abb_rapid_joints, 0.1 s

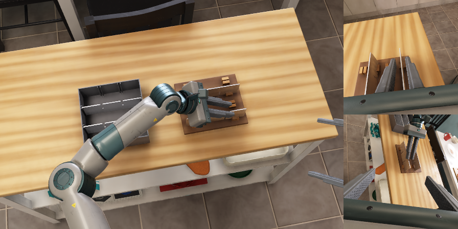R joints 61 64 -14 137 -78 87 -14, 466 -252 1131, 49 56 -67, 87 -26 41, 128. L joints 78 26 -74 89 -77 55 -32, 672 -76 943, 5 -77 -64, -100 -6 0, 24. Torso joints 620. Base. Camera 222 156 2109, 36 -4 -93, -12 -99 0
T_ROB_R: MoveAbsJ [61.1,64.3,-13.7,136.8,-77.8,87.4,-14.0], vmax, fine, tool0;
T_ROB_R: g_MoveTo 128.0;
T_ROB_L: MoveAbsJ [77.8,25.8,-74.4,88.5,-77.0,54.8,-32.4], vmax, fine, tool0;
T_ROB_L: g_MoveTo 23.8;
Set_torso [620.4];
Set_base [0.0,0.0,0.0];

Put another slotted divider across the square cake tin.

T_ROB_R: MoveAbsJ [61.0,64.4,-13.7,136.8,-77.8,87.4,-14.0], vmax, fine, tool0;
T_ROB_L: MoveAbsJ [75.5,27.8,-74.4,89.1,-76.8,54.3,-35.0], vmax, fine, tool0;
Set_base [-0.2,0.0,0.0];
